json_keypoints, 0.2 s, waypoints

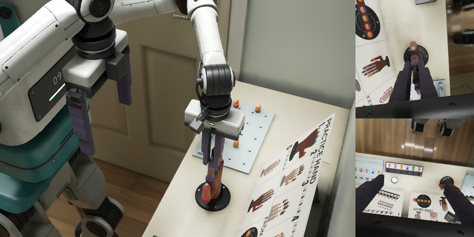R 360 -139 476, 0 0 -100, 0 100 0, 128. L 497 77 197, 0 0 -100, -100 -1 0, 15. Base. Camera 729 -650 1094, -29 65 -70, 92 40 -1
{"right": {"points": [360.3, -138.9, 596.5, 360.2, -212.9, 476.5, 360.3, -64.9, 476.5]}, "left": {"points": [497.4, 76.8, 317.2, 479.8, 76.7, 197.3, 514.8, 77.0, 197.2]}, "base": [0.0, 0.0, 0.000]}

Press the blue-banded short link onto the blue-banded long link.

{"right": {"points": [359.9, -138.8, 596.9, 359.9, -212.8, 476.9, 359.9, -64.8, 476.9]}, "left": {"points": [497.3, 76.9, 317.7, 472.3, 76.5, 197.7, 522.3, 77.4, 197.7]}}
